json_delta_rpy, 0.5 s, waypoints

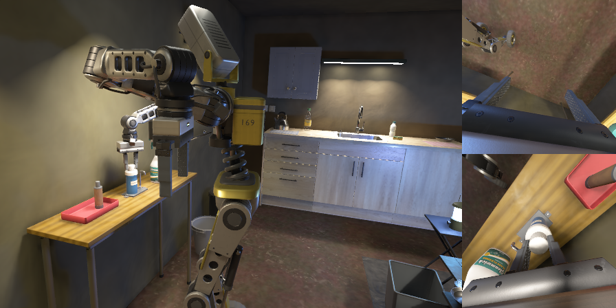R 479 -192 138, 0 0 -100, 72 69 0, 33. L 57 571 343, 0 0 -100, 0 100 0, 110. Base. Camera -85 1093 517, 7 -97 -22, -100 -8 4

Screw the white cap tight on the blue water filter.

{"right": {"position": {"x": -1.5, "y": 0.2, "z": -0.3}, "rotation": {"roll": 0.1, "pitch": 0.0, "yaw": -63.1}, "grip": 0.00}, "left": {"position": {"x": -0.3, "y": 0.1, "z": 0.2}}, "base": {"forward": -0.1, "left": 0.0, "turn_left": 0.0}}
